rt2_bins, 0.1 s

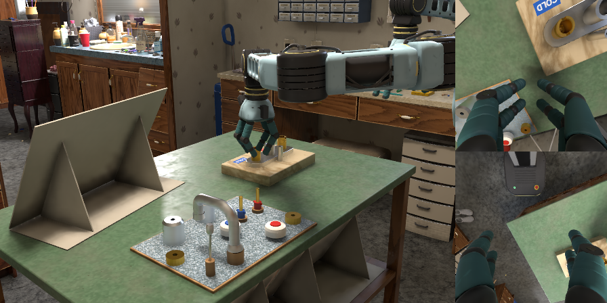R 342 61 1085, 0 0 -100, 0 100 0, 112, tips 19 -66 131, 19 66 131, -19 66 131, -19 -66 131. L 435 442 957, 1 1 -100, 0 -100 -1, 17, tips 19 17 131, 19 -16 130, -19 -16 131, -19 17 131. Base. Camera -618 1008 1356, 86 -40 -32, -43 -90 -3

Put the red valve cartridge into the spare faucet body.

0 128 128 128 128 128 128 0 128 128 128 128 128 128 128 128 128 128 128 128 108 137 127 128 129 130 213 128 127 128 128 128 128 128 128 128 128 127 128 128 128 128
